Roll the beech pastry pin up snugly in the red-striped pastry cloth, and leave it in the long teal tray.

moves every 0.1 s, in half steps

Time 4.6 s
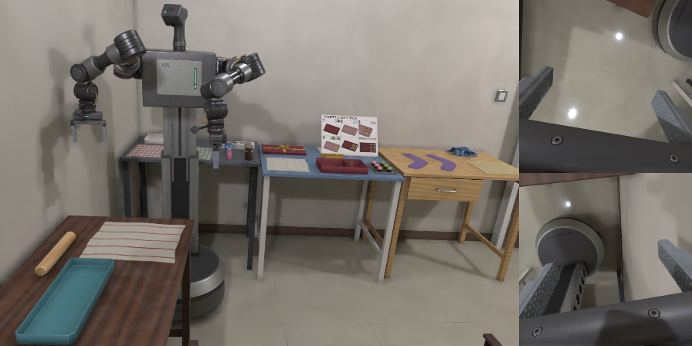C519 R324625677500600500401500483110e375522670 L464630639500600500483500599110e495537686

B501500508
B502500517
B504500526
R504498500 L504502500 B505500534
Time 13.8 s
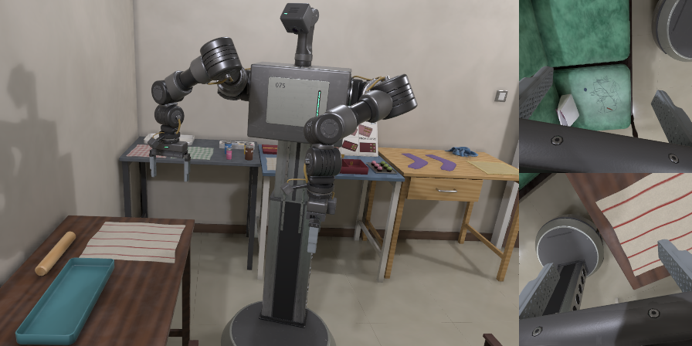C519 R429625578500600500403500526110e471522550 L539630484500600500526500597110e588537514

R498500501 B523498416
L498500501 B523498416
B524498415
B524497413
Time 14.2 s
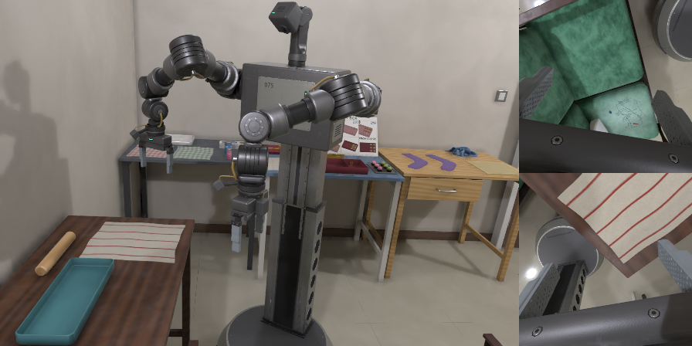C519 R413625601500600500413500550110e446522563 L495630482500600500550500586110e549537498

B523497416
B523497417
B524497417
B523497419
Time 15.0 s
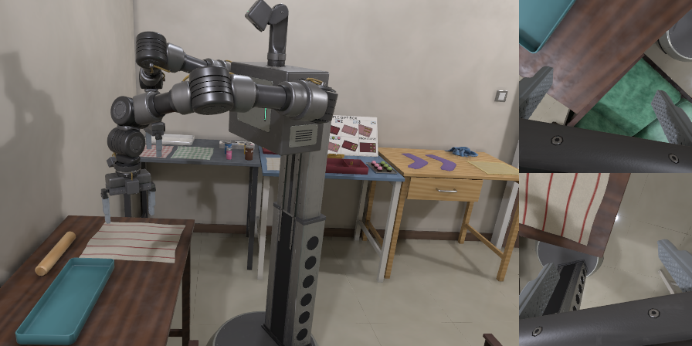C519 R400625652500600500449500586110e411522603 L414630509500600500586500551110e470537496

B519498433
B518498436
L502498499 B517498440
B516498444
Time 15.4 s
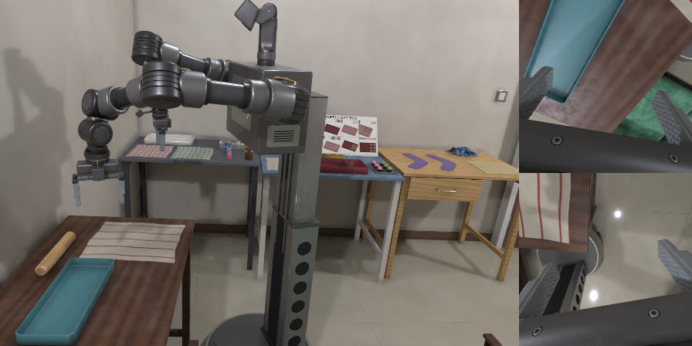C519 R403625674500600500467500594110e403522623 L387630530500600500594500533110e439537507

R502500499 B515498448
B513498452
L503500498 B512498457
B511498460
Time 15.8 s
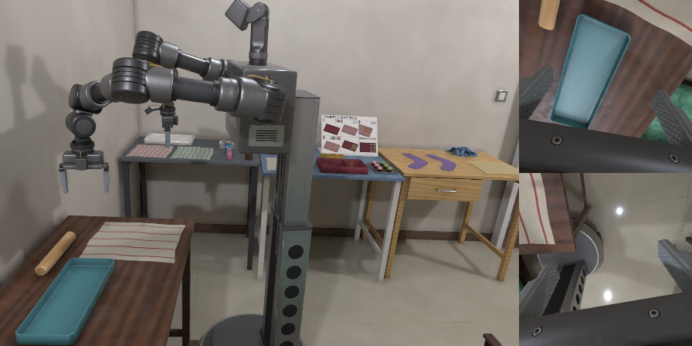C519 R407625690500600500482500598110e400522640 L369630550500600500598500518110e417537519

B510498466
B508498470
R499500498 B506498475
B505498480
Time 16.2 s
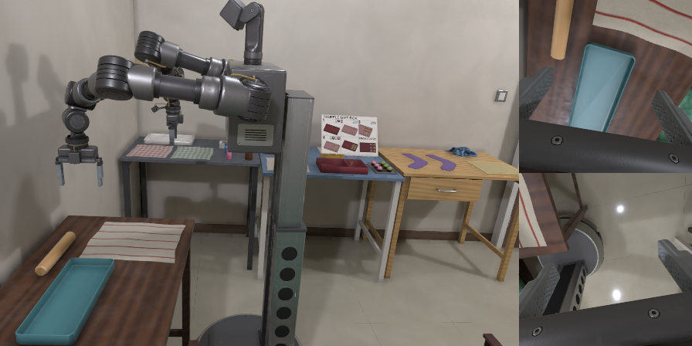C519 R411625699500600500491500600110e399522649 L361630563500600500600500509110e405537528

B504498483
L502498496 B502498489
hold
hold
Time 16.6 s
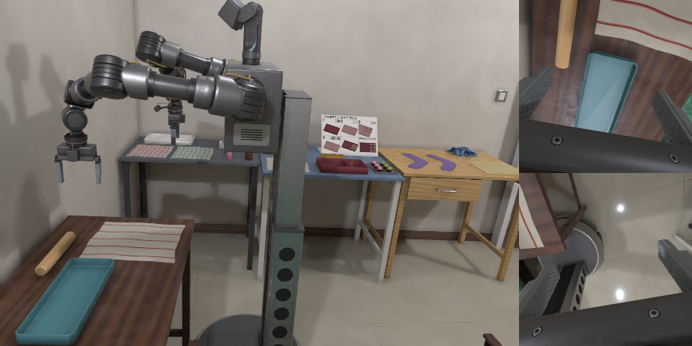C519 R412625701500600500494500600110e399522652 L358630567500600500600500506110e402537530

hold
B500500500
R499502503
R498504508503498501500
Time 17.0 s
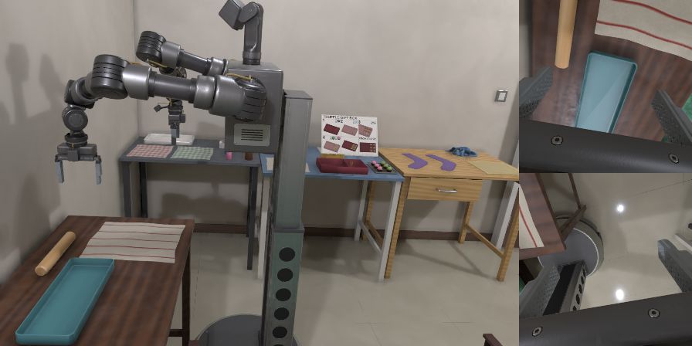C519 R413625701500600500494500600110e399522652 L358630567500600500600500506110e402537530

R497504514506496501500
R496506521506494501500
R495508526508492502500
R492510533511490503500e493530500
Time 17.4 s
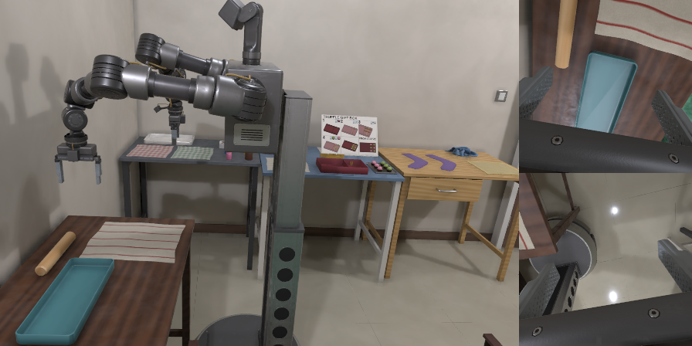C519 R412627705499600504490496599110e399524653 L358630567500600500600500506110e402537530

R491512539513488502500e492536498
R491514546513486502500e490538506
R489516551515484502500e490542506
R488514557518482503500e490546504
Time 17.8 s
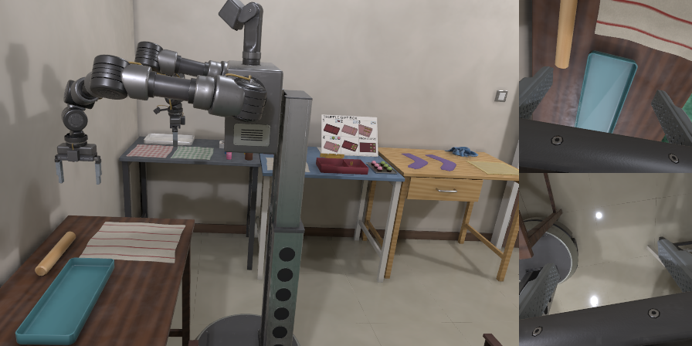C519 R410630715497599514481486597110e397532654 L358630567500600500600500506110e402537530

R487514559520478502500e491550501
R486514565522474501500e491556505
R485514568523472500500e493560504
R483514572525470499500e494566506
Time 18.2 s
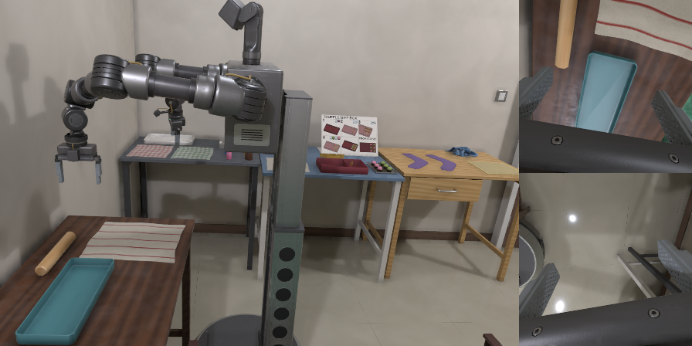C519 R407633728493596527464472589110e395543655 L358630567500600500600500506110e402537530

R478512572526466496500e498570504
R477510573527462495500e499574503
R475512570529458494500e504576502
R473512566529456494500e509582506
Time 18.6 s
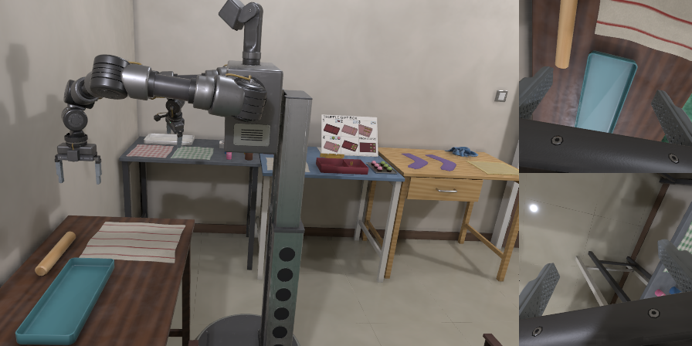C519 R402635743487590542441459570110e395558656 L358630567500600500600500506110e402537530

R467512565530450491500e512590504
R464514560530446488500e519594507
R461518552529442487500e523596507
R461522543527440483500e528596511
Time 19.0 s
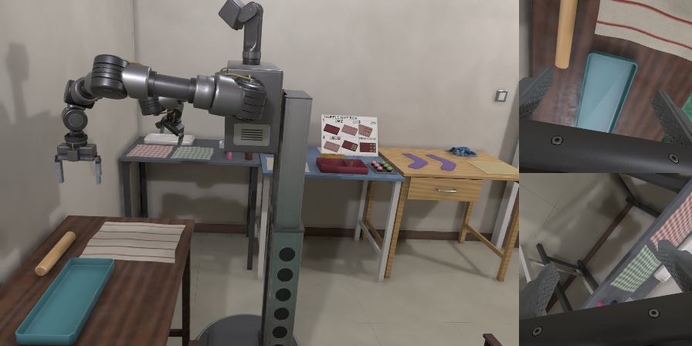C519 R395638755476581553418454533110e398577658 L358630567500600500600500506110e402537530

R457528533528436481500e534598510
R456536520527432479500e542598507
R456546506524428478500e550600509
R460556492522424475500e558600511
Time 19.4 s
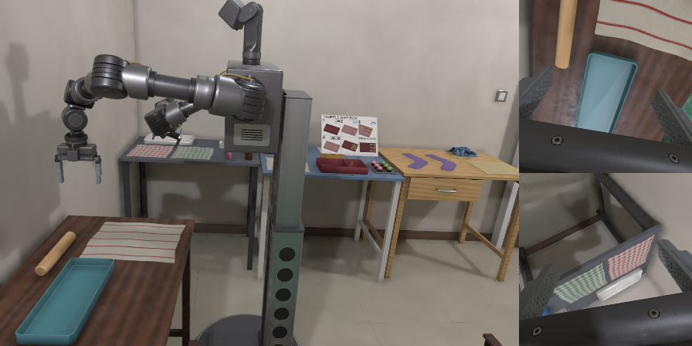C519 R386646760462576552407466483110e406597660 L358630567500600500600500506110e402537530

R470566481520422471500e566600511
R481576472521420469500e573598512
R498582471521420466500e581594514
R516580476525420461500e589590516
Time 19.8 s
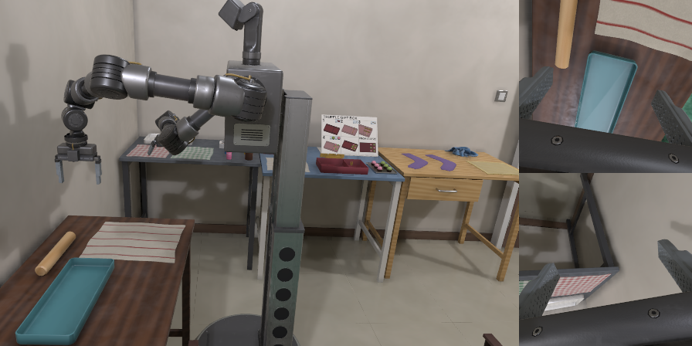C519 R381661755454579540427493432110e420616662 L358630567500600500600500506110e402537530

R533572489535420457500e598584518
R544558506543420455500e605580518
R548538520552422454500e609572520
R545518531562420452500e615564523
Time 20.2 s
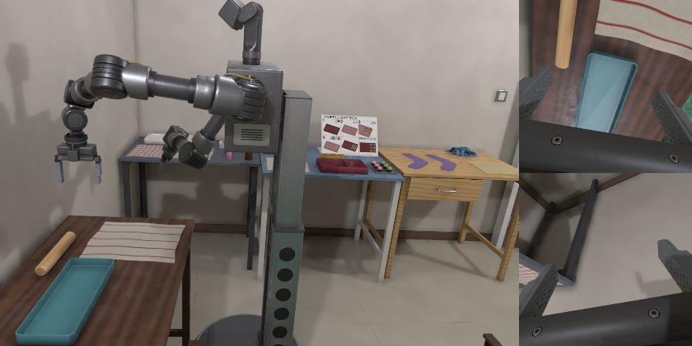C519 R389673756460583539480534408110e442633667 L358630567500600500600500506110e402537530

R534500533572418453500e620556523
R522482531579418456500e624546527
R511466526585420459500e631538534
R501442525591424465500e633526545
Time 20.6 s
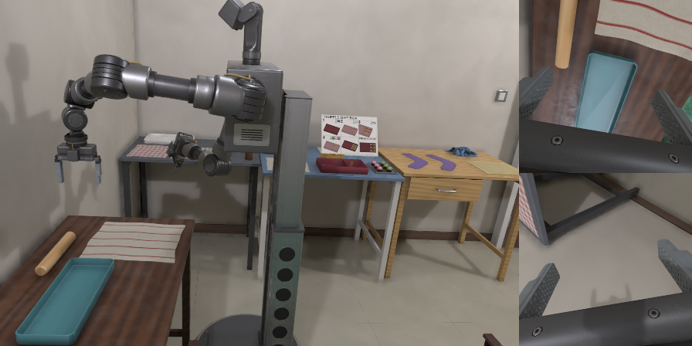C519 R394670762457569558545572447110e468643673 L358630567500600500600500505110e402537530

R491412524602432475500e634516558
R482384516606440489500e626504568
R475364497603446503500e612492575
R466350472599448512500e592482582
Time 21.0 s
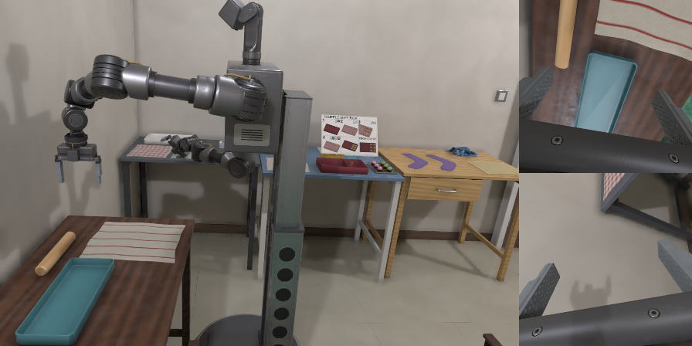C519 R391649764434527570561574528110e493644686 L358630567500600500600500505110e402537530

R456344440596446519500e575474592
R441350405594440522500e550466608
R426366372592432521500e520458624
R418396358586428518500e487450632
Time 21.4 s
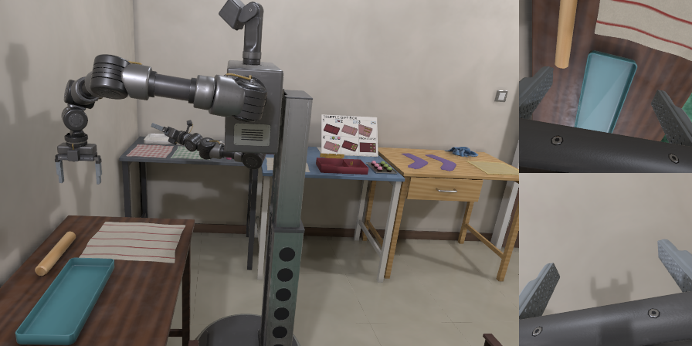C519 R380620746409479537527538589110e504638707 L358630567500600500600500506110e402537530

R421428363575430511500e460444630
R431454376569434505500e444434626
R447474394566440500500
R464490414564444498500
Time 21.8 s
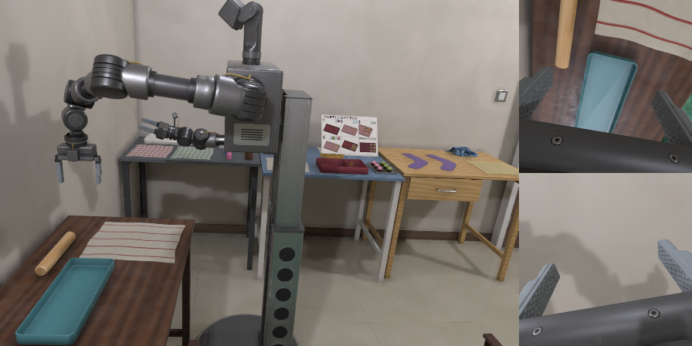C519 R366611719406472479481489598110e495625732 L358630567500600500600500506110e402537530

R479502431562446497500
R493514450558448495500
R504528465556450489500
R511548477554452481500
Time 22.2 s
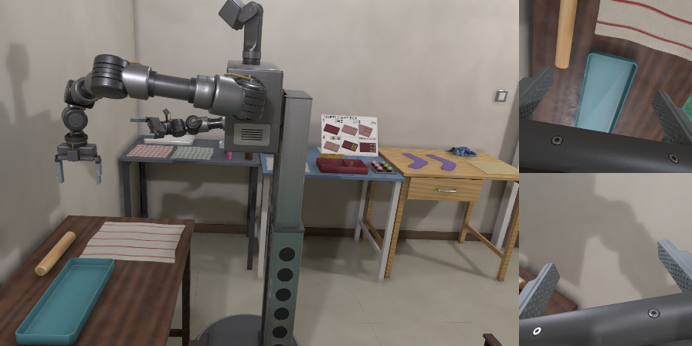C519 R364615707422494438447454571110e483606751 L358630567500600500600500506110e402537530

R516570483549458472500
R515586482538470467500e438434529
R512594474527482464500e444466508
R510592466521488466500e446486496
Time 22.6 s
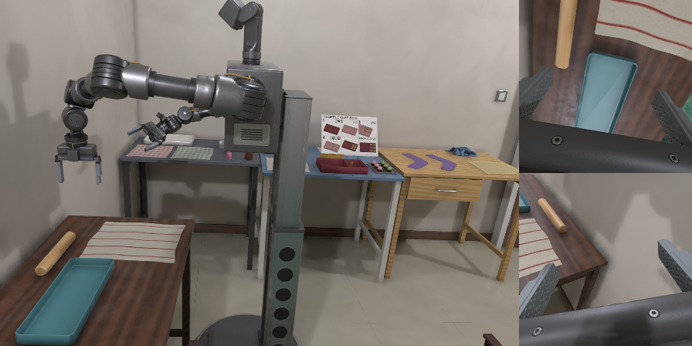C519 R367632703441529425423453543110e471592758 L358630567500600500600500506110e402537530

R509588461521490469500e447494490
R510584463522490470500e445496487
R514580470523490472500e445494487
R515572479525490473500e449490486
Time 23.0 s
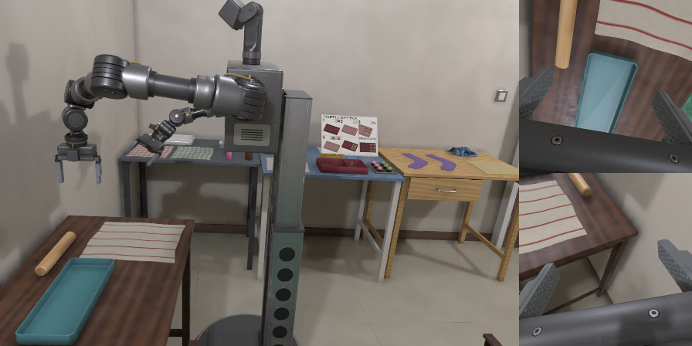C519 R369650696455551427411466531110e460591756 L358630567500600500600500505110e402537530

R518568487526490474500e449488486
R518560496528490476500e454486486
R520554506529490478500e455482488
R518546515529492482500e458480488
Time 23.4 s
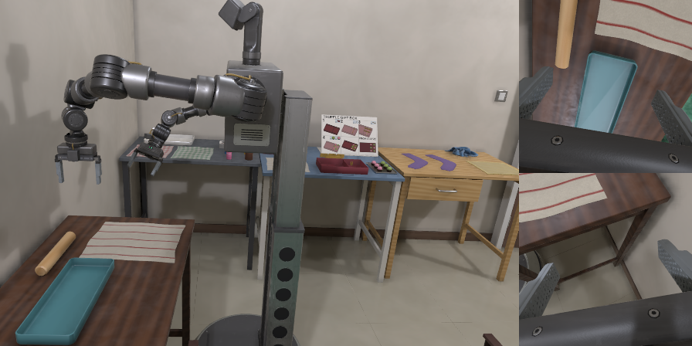C519 R373663694470571436405477519110e450588753 L358630567500600500600500505110e402537530

R518542522530492484500e460478489
R517536527530492484500e460476489
R515528536528492485500e463476490
R513522541529494487500e466476490
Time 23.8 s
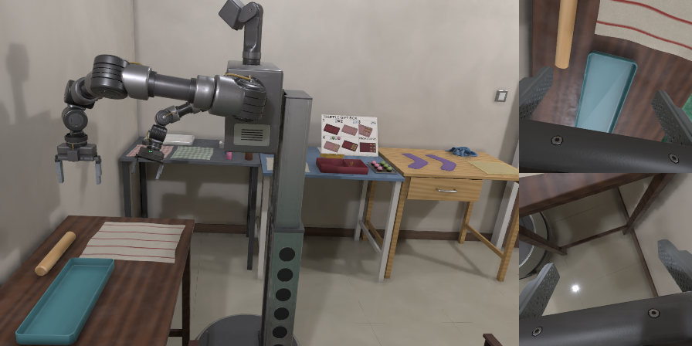C519 R376671700482585451402485509110e442584751 L358630567500600500600500505110e402537530

R513518544530494488500e469476491
R509512546529494489500e470478490
R507508550527496490500e474474492
R507504550525496492500e477474493
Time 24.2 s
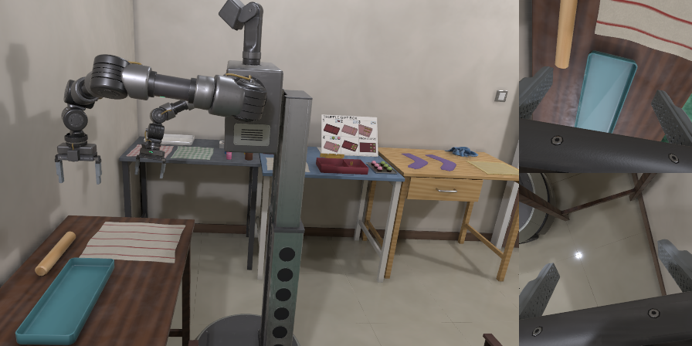C519 R379674710491595469400491503110e436579749 L358630567500600500600500506110e402537530

R506500548524496493500e480476494
R505496546522496494500e482478494
R504496545520498495500e482480494
R503494543518498496500e482480494
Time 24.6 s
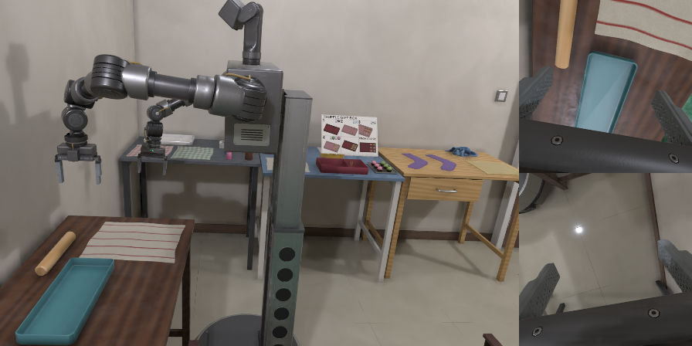C519 R380674720496599484400496500110e432574748 L358630567500600500600500506110e402537530

R502492538517498497500e489482497
R503490536517498497500e492484498
R502492529514500496500e493488497
R501494525510500496500e490492495
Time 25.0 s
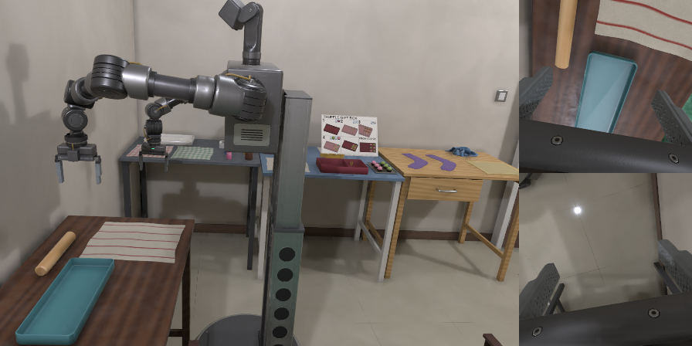C519 R380672727499600495400499498110e430571748 L358630567500600500600500506110e402537530

R501494521508500498500e493490497
R502494515506498499500
R501496509504498500500
R500498504503500501500
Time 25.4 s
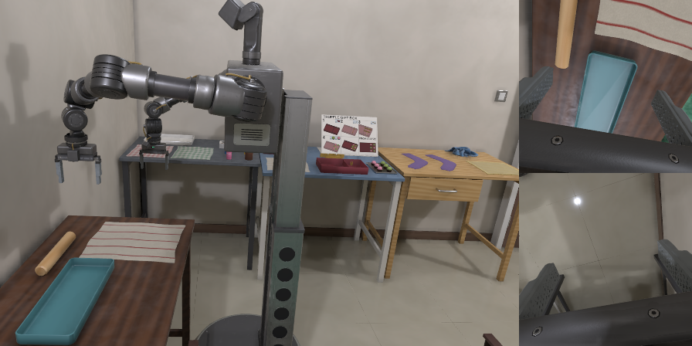C519 R380671731500600499400500498110e429569747 L358630567500600500600500506110e402537530

hold
hold
hold
R500502500 L500502500
R500510500e497510499 L500510500e500510500
